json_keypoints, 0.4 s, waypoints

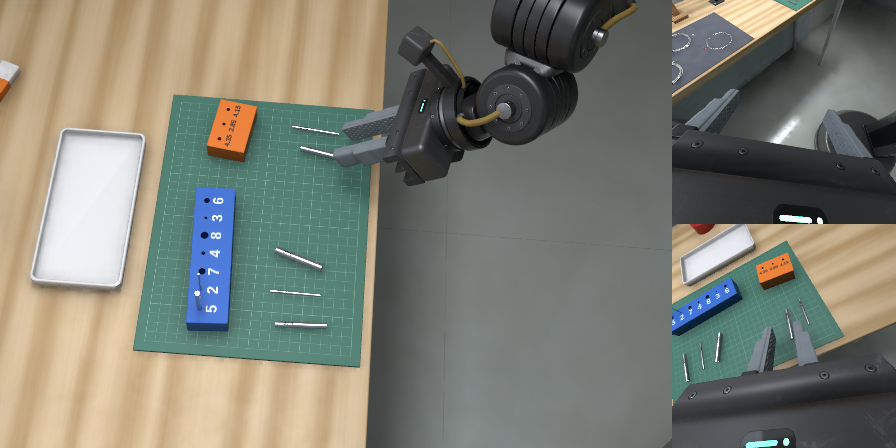R 307 -698 44, 43 -61 -66, -85 -53 -6, 25. L 530 80 189, -2 -83 -56, -96 17 -21, 110. Camera 765 -274 1015, -35 -33 -88, -75 66 5
{"right": {"points": [255.7, -624.7, 124.1, 326.2, -686.2, 45.7, 288.5, -709.8, 42.9]}, "left": {"points": [533.2, 179.0, 256.0, 467.5, 90.4, 175.6, 592.9, 68.7, 202.3]}}

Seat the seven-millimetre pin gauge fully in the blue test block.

{"right": {"points": [253.3, -625.1, 120.2, 321.9, -686.6, 40.2, 285.0, -711.5, 40.0]}, "left": {"points": [533.3, 178.8, 256.0, 467.6, 90.2, 175.6, 593.0, 68.5, 202.2]}}
